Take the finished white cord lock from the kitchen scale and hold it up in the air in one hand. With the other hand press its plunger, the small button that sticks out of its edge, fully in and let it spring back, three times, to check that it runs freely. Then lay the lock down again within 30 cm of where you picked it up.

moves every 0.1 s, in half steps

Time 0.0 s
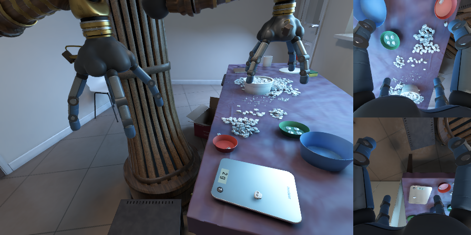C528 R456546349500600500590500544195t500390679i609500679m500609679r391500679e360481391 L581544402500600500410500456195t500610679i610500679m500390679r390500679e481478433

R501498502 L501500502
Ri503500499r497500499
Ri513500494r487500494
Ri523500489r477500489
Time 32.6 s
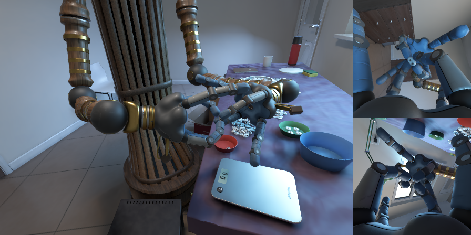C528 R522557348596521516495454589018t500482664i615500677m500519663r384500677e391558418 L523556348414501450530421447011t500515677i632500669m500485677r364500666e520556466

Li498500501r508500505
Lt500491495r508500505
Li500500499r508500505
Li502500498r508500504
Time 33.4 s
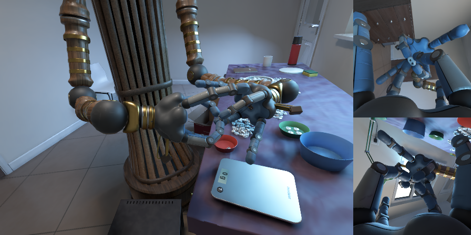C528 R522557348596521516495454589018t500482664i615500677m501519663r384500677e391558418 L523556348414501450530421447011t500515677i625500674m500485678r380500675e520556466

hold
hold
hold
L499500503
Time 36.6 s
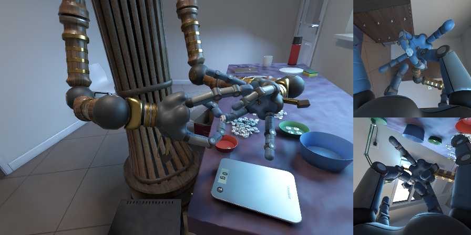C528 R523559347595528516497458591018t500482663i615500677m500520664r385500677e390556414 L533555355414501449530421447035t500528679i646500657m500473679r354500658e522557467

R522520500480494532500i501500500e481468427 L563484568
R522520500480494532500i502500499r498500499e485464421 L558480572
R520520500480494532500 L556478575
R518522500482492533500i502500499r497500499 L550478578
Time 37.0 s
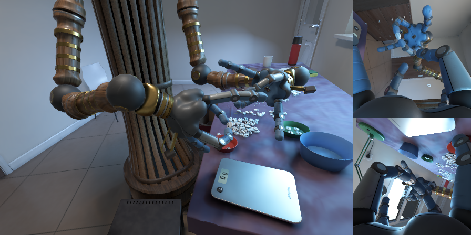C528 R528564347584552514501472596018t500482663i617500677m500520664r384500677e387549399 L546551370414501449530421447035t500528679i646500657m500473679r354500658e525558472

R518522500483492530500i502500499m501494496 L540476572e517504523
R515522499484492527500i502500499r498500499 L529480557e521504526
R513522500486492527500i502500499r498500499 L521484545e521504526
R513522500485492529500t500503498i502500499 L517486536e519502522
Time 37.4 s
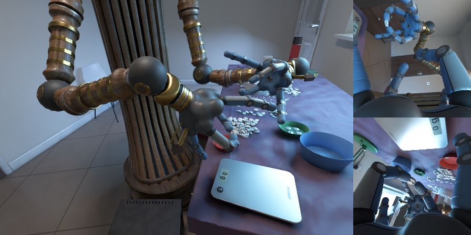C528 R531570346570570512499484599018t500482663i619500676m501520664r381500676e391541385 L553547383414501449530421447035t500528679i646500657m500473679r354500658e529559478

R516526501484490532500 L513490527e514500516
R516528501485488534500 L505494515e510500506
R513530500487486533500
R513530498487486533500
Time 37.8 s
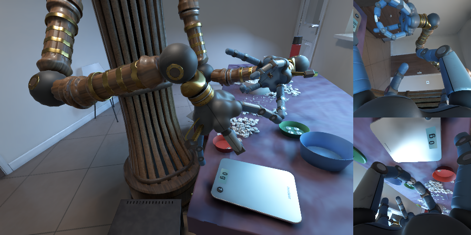C528 R534576346553584509494493600018t500482663i620500675m501520664r380500675e400531372 L555546387414501449530421447035t500528679i646500657m500473679r354500658e530560481

R512530501487486533500
R511530504489486532500
R510532502489486534500 L499498503
R509534500489486534500i501500499m499493496r499500499
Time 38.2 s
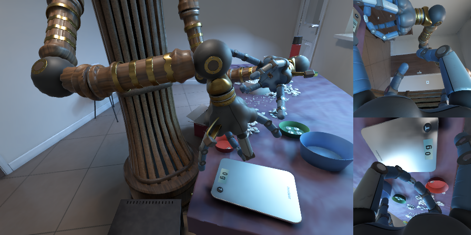C528 R536585346527596505483500598018t500482663i620500675m501520664r380500675e415521364 L555546387414501450530421447035t500528679i646500657m500473679r354500658e530560481

R509534500491486533500
R507536501493486532500
R507540501494486529500
R505552502495492518500
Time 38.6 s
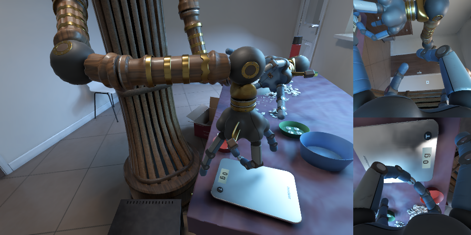C528 R537593346505600501473500596018t500482663i621500674m500519664r379500674e433513362 L555546387414500450530421447035t500528679i646500657m500473679r354500658e530560481

R501558502
R496546502
R496526500
R498514501
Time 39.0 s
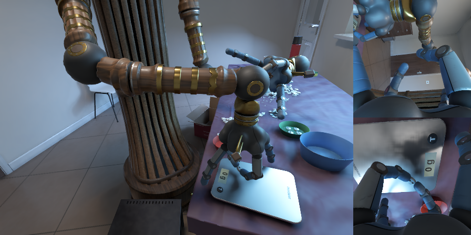C528 R537604345500600500471500596018t500482663i621500674m500519664r379500674e436516365 L555546387414500450530421447035t500528679i646500657m500473679r354500658e530560481

R499512503
hold
hold
hold
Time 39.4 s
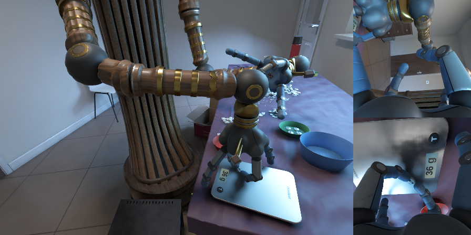C528 R538606346500600500471500596018t500482663i621500674m500519664r379500674e437516366 L555546387414500450530421447035t500528679i646500657m500473679r354500658e530560481

hold
hold
R496498500 L496498500
hold
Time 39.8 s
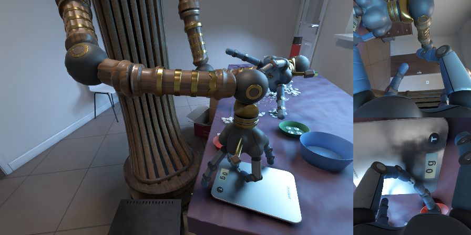C528 R537606345500600500471500596018t500482663i621500674m500519664r379500674e436516366 L555546387414500450530421447035t500528679i646500657m500473679r354500658e530560481

L496498500
hold
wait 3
R498500501
hold
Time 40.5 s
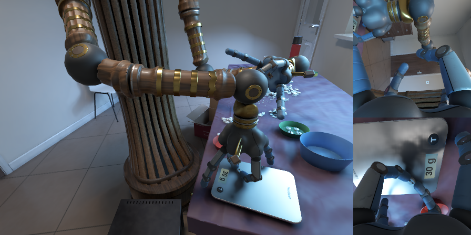C528 R537606345500600500471500596018t500482663i621500674m500519664r379500674e436516366 L555546387414500450530421447035t500528679i646500657m500473679r354500658e530560481

Rt500503498m500495496
Rt500501499m500498499
Rt500499500m500501500
Rm500502500
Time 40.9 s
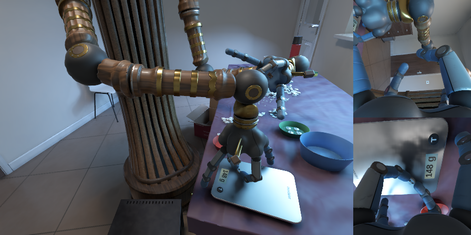C528 R537606345500600500471500596018t500482663i621500674m500519663r379500674e436516366 L555546387414500450530421447035t500528679i646500657m500473679r354500658e530560481

Rt500498500m500503500
Rt500497500m500503500
Rt500493500i510500494m500506500r490500494
Rt500492500i515500491m500506500r482500490
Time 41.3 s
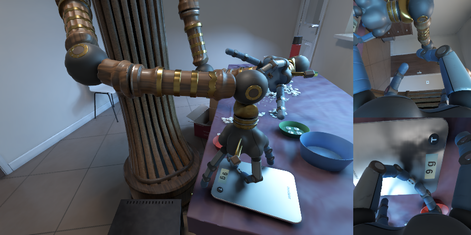C528 R537606345500600500471500596026t500478663i622500673m500523663r377500673e436516366 L555546387414500450530421447035t500528679i646500657m500473679r354500658e530560481

Ri515500491r482500489
Ri512500492r486500490
R496496500i510500493
R496488500i508500493
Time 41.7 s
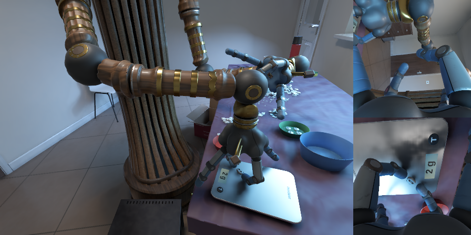C528 R537606345500600500471500596036t500472663i640500662m500527663r360500663e436516366 L555546387414500450530421447035t500528679i646500657m500473679r354500658e530560481

R496476502i506500495r495500496e502486490
R495458503r495500496
R489440501
R478422500
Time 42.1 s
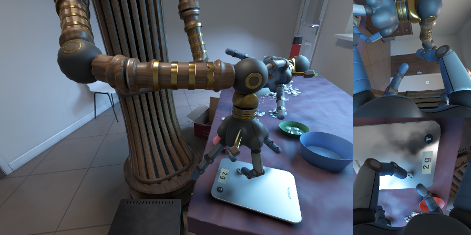C528 R536597345500600499471501596036t500472663i646500657m500528663r355500659e434514363 L555546387414500450530421447035t500528679i646500657m500473679r354500658e530559481

R463410502t500498500m500502500r498500498
R446414503t500493501m500508502
R435424502t500490507m500513510
R433442503t500486514m500515514e443488483
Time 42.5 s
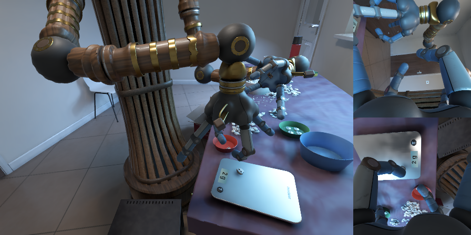C528 R528581345501600499471501596045t500467664i646500657m500532665r356500659e421511358 L555546387414500450530421447035t500528679i646500657m500473679r354500658e530559481

R437460503t500490512
R451476503
R466486503t500497502
R483494501t500500499
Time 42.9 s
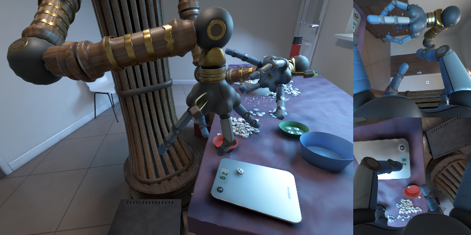C528 R515573346501600499471501596070t500455678i646500657m500545678r356500659e411510356 L554546387414500450530421447035t500528679i646500657m500473679r354500658e530559481

R494498501
Rt500501500
hold
hold
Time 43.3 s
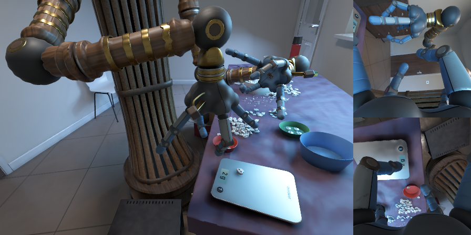C528 R515573346500600500471501596070t500456677i646500657m500545678r356500659e411510356 L554546387414500450530421447035t500528679i646500657m500473679r354500658e530559481

hold
hold
hold
hold
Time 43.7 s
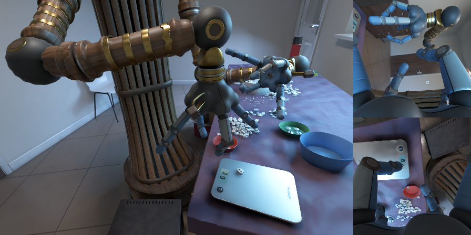C528 R515573346500600500471500596070t500456678i646500657m500545678r356500659e411510356 L554546387414500450530421447035t500528679i646500657m500473679r354500658e530559481

hold
hold
hold
hold
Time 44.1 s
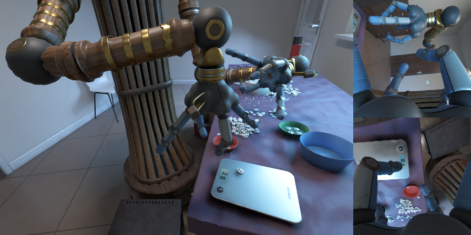C528 R515573346500600500471500596070t500456678i646500657m500545678r356500659e411510356 L554546387414500450530421447035t500528679i646500657m500473679r354500658e530559481

done
